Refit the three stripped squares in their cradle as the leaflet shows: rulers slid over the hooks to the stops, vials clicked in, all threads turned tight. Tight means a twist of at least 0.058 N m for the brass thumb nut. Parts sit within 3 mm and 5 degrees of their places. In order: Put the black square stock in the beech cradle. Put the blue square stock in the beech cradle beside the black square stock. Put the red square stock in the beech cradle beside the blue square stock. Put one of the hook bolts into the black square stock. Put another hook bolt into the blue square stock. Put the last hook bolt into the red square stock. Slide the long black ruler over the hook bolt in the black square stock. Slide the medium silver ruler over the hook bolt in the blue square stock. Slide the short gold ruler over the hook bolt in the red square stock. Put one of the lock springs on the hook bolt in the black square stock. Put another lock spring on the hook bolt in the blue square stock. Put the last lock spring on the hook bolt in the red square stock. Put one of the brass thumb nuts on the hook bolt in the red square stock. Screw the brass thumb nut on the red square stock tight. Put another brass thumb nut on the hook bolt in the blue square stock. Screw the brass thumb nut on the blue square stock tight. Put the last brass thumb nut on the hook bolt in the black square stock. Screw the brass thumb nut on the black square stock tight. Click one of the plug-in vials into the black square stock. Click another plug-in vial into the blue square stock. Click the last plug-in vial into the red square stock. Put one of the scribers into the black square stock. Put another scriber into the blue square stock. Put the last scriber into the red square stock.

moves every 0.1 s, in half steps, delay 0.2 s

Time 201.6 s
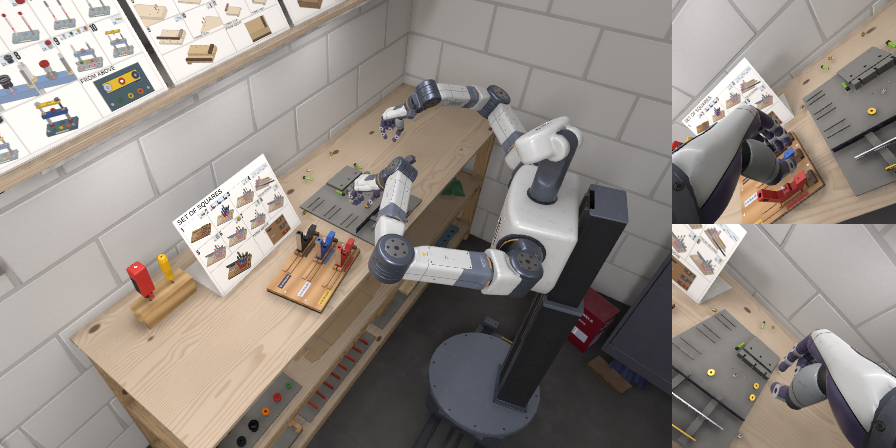C544 R547737609496600502411495544008t515530624i516563625m506544574r490540566l479539559e640718635 L525758548492600505581510442017t515469624i521437625m504437625r488436622l472434609e533716450

L539568597497512495500
L538566599497512495500e517530593
L538568599497510495500
L537568595497510495500
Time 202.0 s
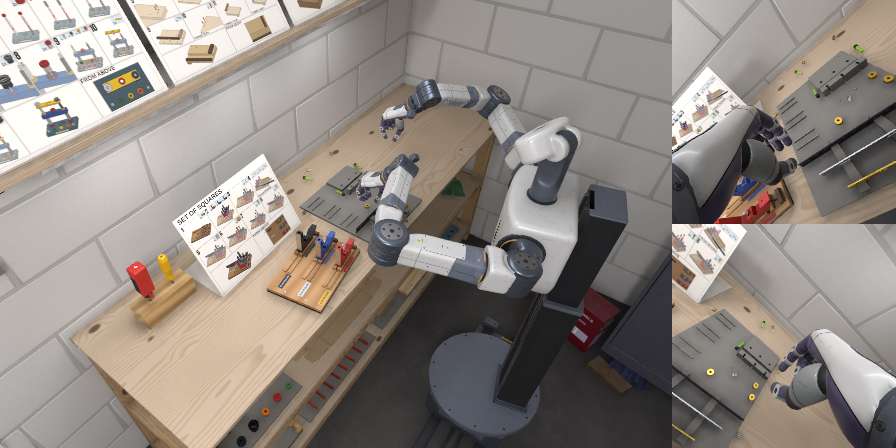C544 R547737609496600502411495544008t515530624i516563625m506544574r490540566l479539559e640718635 L532770567496600503577505436018t515470624i521437625m504436625r488436622l472434609e535723470

L534568590499510496500e531560585
Re500500500 L530564579498508498500e533566573
L523554559498506498500
L515540538
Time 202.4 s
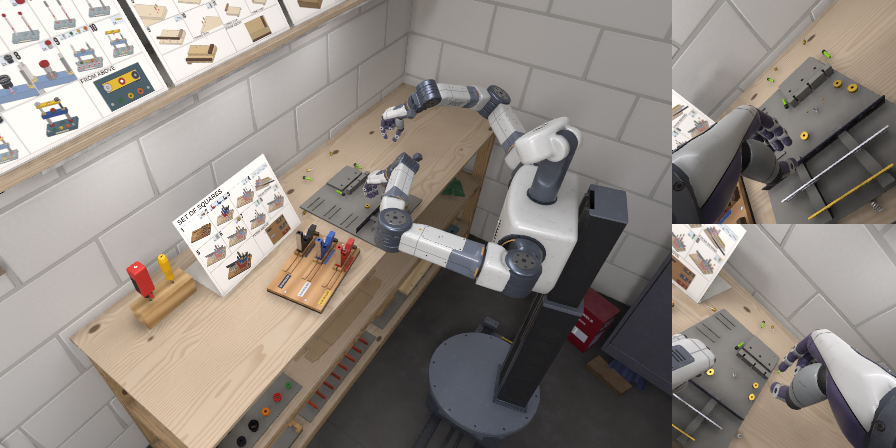C544 R547737609496600502411495545008t515530624i516563625m506544574r490540566l479539559e640718635 L539784585499600501572501431018t515470624i521437625m504436625r488436622l472434609e541733487

L505522517
hold
hold
hold
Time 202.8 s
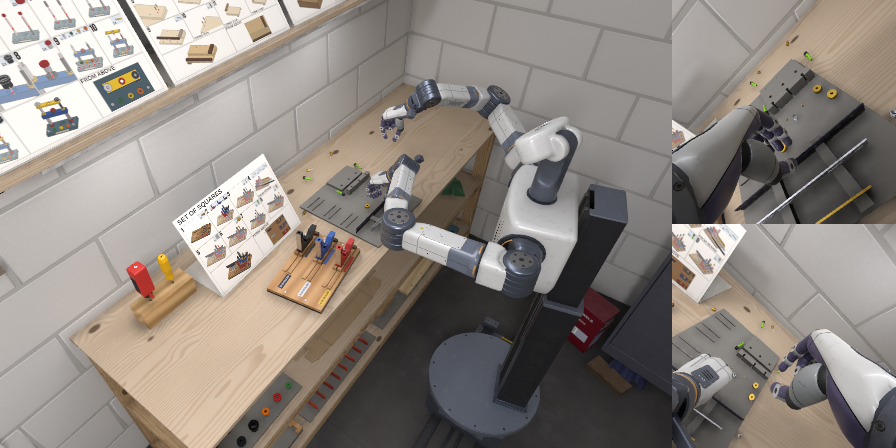C544 R547737609496600502411495544008t515530624i516563625m506544574r490540566l479539559e640718635 L542791591500600500571500430018t515470624i521437625m504436625r488436622l472434609e544737492

hold
L500512500
L500526498500502500500e499524494
L498536498e501542494
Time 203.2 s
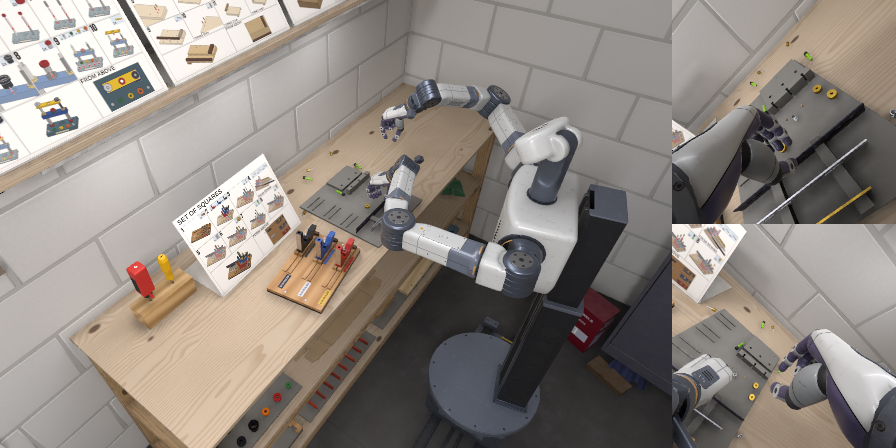C544 R547737609496600502411495544008t515530624i516563625m506544574r490540566l479539559e640718635 L542791591500600500571500430018t515470624i521437625m504436625r488436622l472434609e544737492

L498534498e501542492
L498528498e501526494
L500520498
L500516500
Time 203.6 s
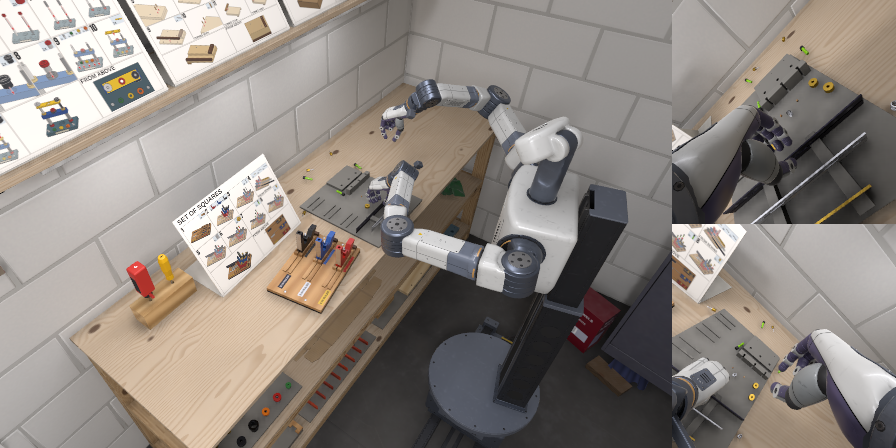C544 R547737609496600502411495544008t515530624i516563625m506544574r490540566l479539559e640718635 L542798591500600500570500429018t515470624i521437625m504436625r488436622l472434609e544744491

L500514502
L500512500
L500506500
hold
